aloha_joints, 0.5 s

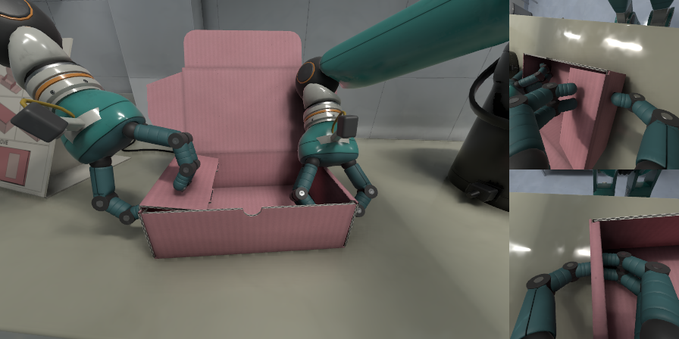R joints 89 29 -95 57 125 -101 -52, 409 -119 18, -65 -6 -76, -6 100 -2, 4, tips 0 -7 127, 12 14 130, -12 14 130. L joints 86 66 -93 104 131 -49 -49, 400 109 64, -18 -60 -78, -21 80 -56, 44, tips 0 31 129, 12 -30 130, -12 -30 130. Torso joints 487. Base. Head 0 27. Camera 199 0 214, 89 0 -46, 0 -100 0
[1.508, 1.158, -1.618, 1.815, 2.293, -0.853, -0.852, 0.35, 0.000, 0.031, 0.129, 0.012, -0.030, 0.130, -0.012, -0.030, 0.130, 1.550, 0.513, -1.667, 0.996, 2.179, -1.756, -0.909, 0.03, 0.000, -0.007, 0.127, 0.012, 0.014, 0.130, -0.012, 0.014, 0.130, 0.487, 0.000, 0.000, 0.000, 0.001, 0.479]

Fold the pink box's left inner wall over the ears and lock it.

[1.593, 0.879, -1.692, 1.484, 2.341, -1.263, -0.758, 0.31, 0.000, 0.028, 0.128, 0.012, -0.028, 0.129, -0.012, -0.028, 0.130, 1.541, 0.485, -1.676, 0.960, 2.183, -1.787, -0.925, 0.00, 0.000, 0.006, 0.118, 0.012, -0.001, 0.122, -0.012, 0.000, 0.122, 0.487, 0.000, 0.000, 0.000, 0.001, 0.479]
